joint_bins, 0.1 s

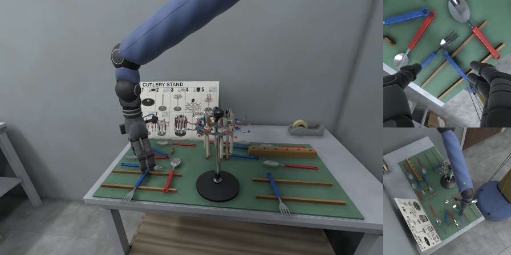R joints 81 20 -117 101 -62 -13 -51, 641 -24 81, -1 0 -100, -76 -64 1, 107, tips 0 -69 177, 15 60 178, -15 60 178. Torso joints 895. Base. Camera 76 -320 504, 88 16 -44, 15 -99 -5

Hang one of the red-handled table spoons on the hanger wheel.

128 126 131 117 127 133 149 150 128 131 128 128 125 128 128 125 128 128 128 128 128
